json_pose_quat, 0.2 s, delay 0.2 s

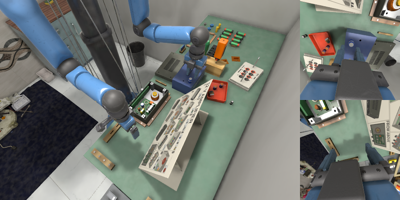R 445 -97 142, 0 0 -100, 96 28 0, 94. L 357 327 149, 0 0 -100, -92 -39 0, 34. Base. Camera 761 -100 780, -51 21 -83, 50 86 -9
{"right": {"position": [0.445, -0.097, 0.142], "rotation": [0.002, 0.601, 0.799, -0.002], "gripper": 0.094}, "left": {"position": [0.357, 0.327, 0.149], "rotation": [0.002, -0.833, 0.553, 0.001], "gripper": 0.034}, "base": [0.000, 0.000, 0.000]}

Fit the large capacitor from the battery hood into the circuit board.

{"left": {"position": [0.356, 0.322, 0.146], "rotation": [0.000, -0.836, 0.549, 0.000]}}
